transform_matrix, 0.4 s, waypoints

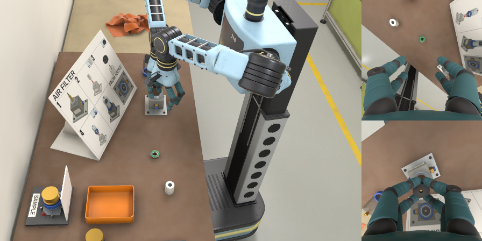R 354 -94 123, 0 0 -100, 58 81 0, 1, tips 20 -8 127, 19 9 128, -19 9 128, -19 -11 129. L 388 153 276, 0 0 -100, 57 -82 0, 60, tips 19 38 131, 19 -38 131, -19 -38 131, -19 38 131. Base. Camera 629 1024 1109, -23 -66 -72, -96 25 8
right matrix: -0.813 0.582 0.003 0.354 0.582 0.813 0.002 -0.094 -0.001 0.003 -1.000 0.123; gripper: 0.001; thumb: 0.020 -0.008 0.127; index: 0.019 0.009 0.128; middle: -0.019 0.009 0.128; ring: -0.019 -0.011 0.129
left matrix: 0.820 0.572 0.000 0.388 0.572 -0.820 -0.002 0.153 -0.001 0.002 -1.000 0.276; gripper: 0.060; thumb: 0.019 0.038 0.131; index: 0.019 -0.038 0.131; middle: -0.019 -0.038 0.131; ring: -0.019 0.038 0.131
base: 0.000 0.000 0.000

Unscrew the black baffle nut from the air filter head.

right matrix: -0.937 0.349 0.001 0.353 0.349 0.937 0.003 -0.095 0.000 0.003 -1.000 0.124; gripper: 0.023; thumb: 0.019 -0.022 0.131; index: 0.019 0.022 0.131; middle: -0.019 0.022 0.131; ring: -0.019 -0.022 0.131
left matrix: 0.820 0.573 0.001 0.388 0.573 -0.820 0.000 0.152 0.000 0.001 -1.000 0.277; index: 0.019 -0.038 0.132; middle: -0.019 -0.038 0.132
